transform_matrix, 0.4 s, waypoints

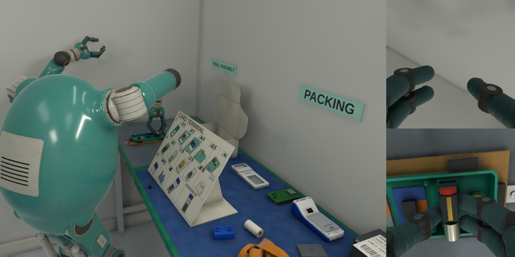R 588 -54 46, 0 -1 -100, 70 -72 1, 14, tips 0 -16 145, 12 14 147, -12 15 146. L 567 279 491, 95 -19 23, -7 61 79, 33, tips 0 26 146, 12 -24 147, -12 -25 147. Base. Camera -792 -803 659, 87 34 -35, 37 -93 4
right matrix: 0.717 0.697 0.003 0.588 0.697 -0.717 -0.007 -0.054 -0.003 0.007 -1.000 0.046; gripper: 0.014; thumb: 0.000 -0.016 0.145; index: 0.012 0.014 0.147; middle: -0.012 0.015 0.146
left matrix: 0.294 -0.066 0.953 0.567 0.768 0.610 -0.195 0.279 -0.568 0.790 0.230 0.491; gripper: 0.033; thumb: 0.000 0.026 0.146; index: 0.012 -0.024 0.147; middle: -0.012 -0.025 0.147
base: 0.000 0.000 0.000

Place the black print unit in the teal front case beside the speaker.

right matrix: 0.717 0.697 0.004 0.588 0.697 -0.717 -0.007 -0.054 -0.002 0.008 -1.000 0.037; gripper: 0.000; thumb: 0.000 -0.010 0.143; index: 0.012 0.010 0.144; middle: -0.012 0.011 0.145
left matrix: 0.293 -0.064 0.954 0.567 0.769 0.609 -0.195 0.279 -0.568 0.791 0.228 0.491; thumb: 0.000 0.025 0.146; middle: -0.012 -0.024 0.147
